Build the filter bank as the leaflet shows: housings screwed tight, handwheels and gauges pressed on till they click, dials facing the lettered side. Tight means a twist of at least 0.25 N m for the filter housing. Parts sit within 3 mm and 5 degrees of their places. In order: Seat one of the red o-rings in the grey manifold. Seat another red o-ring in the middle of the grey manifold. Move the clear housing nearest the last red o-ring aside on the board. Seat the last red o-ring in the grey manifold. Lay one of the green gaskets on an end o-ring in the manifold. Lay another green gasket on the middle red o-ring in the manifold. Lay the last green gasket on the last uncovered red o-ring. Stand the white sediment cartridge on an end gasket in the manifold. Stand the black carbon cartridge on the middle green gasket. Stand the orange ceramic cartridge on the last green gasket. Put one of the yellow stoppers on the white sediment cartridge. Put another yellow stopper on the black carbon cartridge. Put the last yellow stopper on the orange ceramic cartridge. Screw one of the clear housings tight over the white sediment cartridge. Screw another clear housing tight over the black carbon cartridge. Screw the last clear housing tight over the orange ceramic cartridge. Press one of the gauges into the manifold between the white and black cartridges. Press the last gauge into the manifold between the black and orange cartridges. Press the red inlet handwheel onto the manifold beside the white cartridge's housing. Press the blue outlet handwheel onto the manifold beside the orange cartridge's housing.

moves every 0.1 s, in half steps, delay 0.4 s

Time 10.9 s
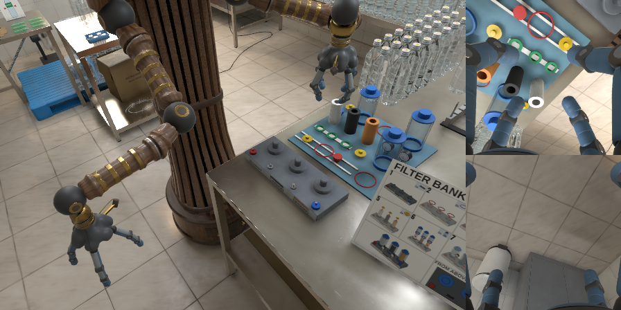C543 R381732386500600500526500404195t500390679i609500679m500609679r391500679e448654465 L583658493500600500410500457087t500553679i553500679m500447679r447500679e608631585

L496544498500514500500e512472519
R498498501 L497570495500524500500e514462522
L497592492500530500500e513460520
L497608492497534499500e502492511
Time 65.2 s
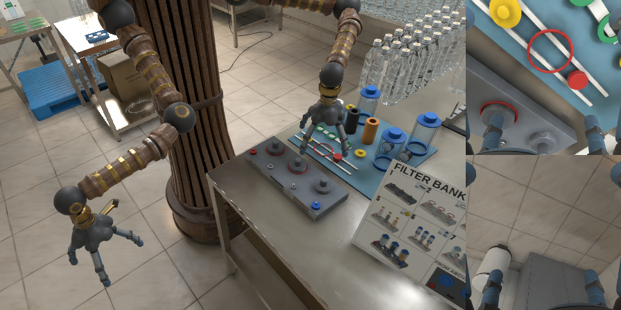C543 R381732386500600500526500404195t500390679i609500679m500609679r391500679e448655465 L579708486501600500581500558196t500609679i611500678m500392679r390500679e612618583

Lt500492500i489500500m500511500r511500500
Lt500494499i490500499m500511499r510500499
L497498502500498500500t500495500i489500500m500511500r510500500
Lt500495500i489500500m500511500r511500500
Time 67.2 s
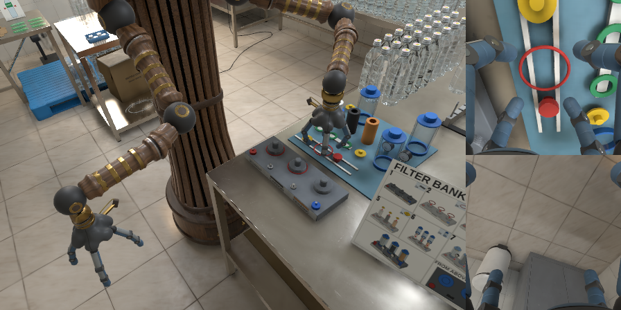C543 R381732386500600500526500404195t500390679i609500679m500609679r391500679e448654465 L582717488500600500521500598095t500560679i556500679m500445679r445500679e609629588

L497502499t500499501
L498508501500502500500t500499501
L498516501
L498520501
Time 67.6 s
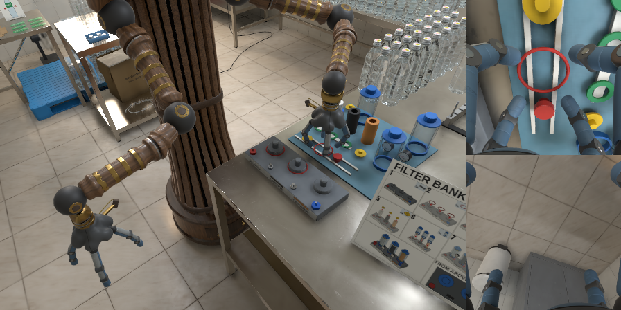C543 R380732386500600500526500404195t500390679i609500679m500609679r391500679e448654465 L582717489500600500517500599085t500555678i551500678m500450678r449500678e609630589

L498520501
L498518501
hold
hold
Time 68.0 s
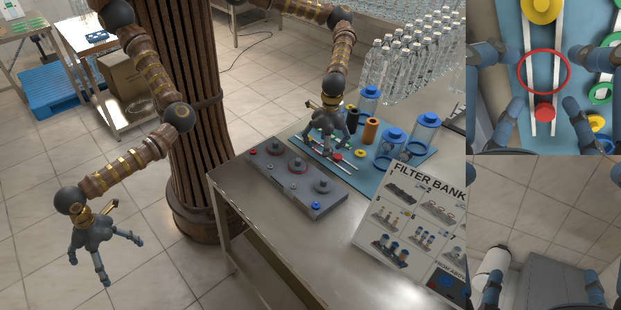C543 R381732386500600500526500404195t500390679i609500679m500609679r391500679e448654465 L582720489500600500518500598088t500554679i553500679m500447679r447500679e608631589

L498498501
hold
hold
hold
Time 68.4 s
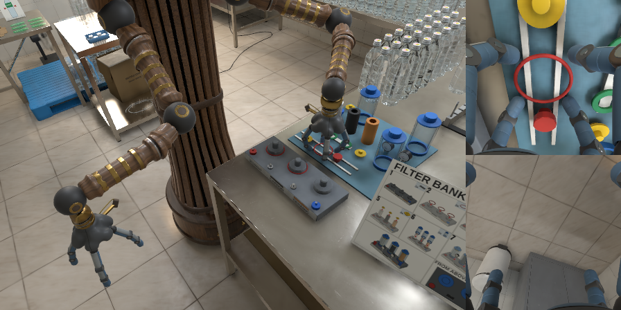C543 R381732386500600500526500404195t500390679i609500679m500609679r391500679e448654465 L582724489500600500518500598088t500554679i553500679m500447679r447500679e607634589

Lt500494500i495500500m500505500r505500500
hold
Lt500494500i495500500m500505500r505500500
Lt500498499r503500499
Lt500498499i498500499
Lm500502499
L496488500t500499500
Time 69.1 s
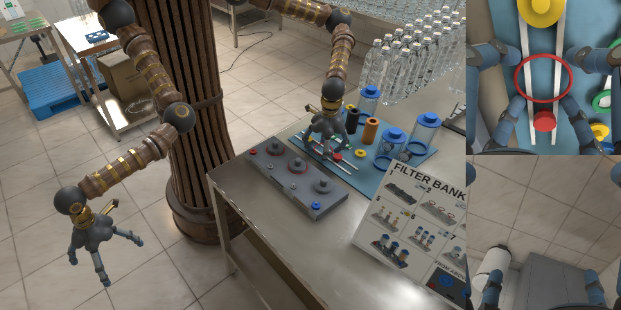C543 R381732386500600500526500404195t500390679i609500679m500609679r391500679e448654465 L583724489500600500518500598080t500549679i549500679m500450679r450500679e607634589

L497468499i499500500
L493452481r501500500e508474471
L486446448i499500500
L478444417
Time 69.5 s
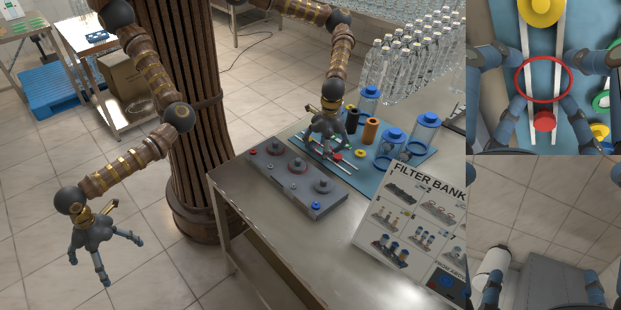C543 R380732386500600500526500404195t500390679i609500679m500609679r391500679e448654465 L583724489500600500518500598076t500547678i547500678m500452679r452500678e607634589

L472444397r501500500
L469446387e480472380
L469446387e473468380
L470454389e465476385
